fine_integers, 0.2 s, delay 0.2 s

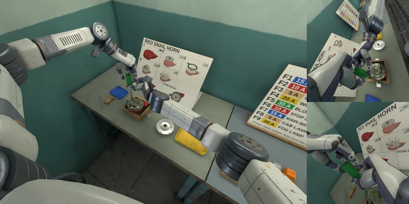R 581 363 164, -5 95 -31, 100 6 0, 12, tips 15 27 124, 15 63 126, 7 45 63, -10 43 56, -22 41 51. L 580 367 207, 0 0 -100, -34 94 0, 24, tips 15 -20 124, 16 -74 126, 6 -43 74, -10 -40 66, -21 -39 60. Base. Head 24 48. Camera 122 33 645, 61 27 -74, 41 -91 0
58094,36314,16450,-13908,-14676,-10052,1151,1473,2741,12431,1510,6308,12577,673,4476,6327,-1004,4319,5567,-2180,4136,5124,58050,36715,20684,5488,-30920,-60,2409,1521,-1955,12441,1556,-7389,12574,606,-4338,7418,-1005,-4019,6614,-2123,-3898,5959,0,0,0,4198,8375

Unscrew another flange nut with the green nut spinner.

58103,36277,16444,-13899,-14672,-10051,0,1587,4171,12052,1716,4890,12156,670,4478,6318,-1036,4266,5578,-2117,4056,5152,58009,36583,20631,-7232,-30591,-54,2404,1518,-1931,12440,1564,-7421,12573,649,-4352,7401,-1010,-4032,6576,-2095,-3888,5963,4,-1,-4,4180,8374
